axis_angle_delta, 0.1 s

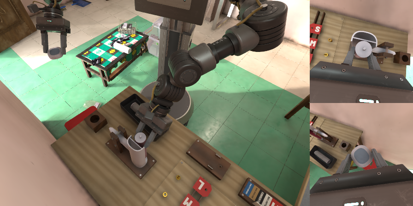R 559 -325 276, 64 20 -74, 30 -96 0, 61. L 730 135 167, 57 -20 -80, -34 -94 0, 37. Base. Camera 956 261 736, -55 -21 -81, -38 93 2

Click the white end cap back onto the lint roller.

right position: 0.0 0.0 0.0; gripper: 5.0
left position: 0.0 0.0 -0.7; gripper: 2.7
base: 0.0 0.0 0.0
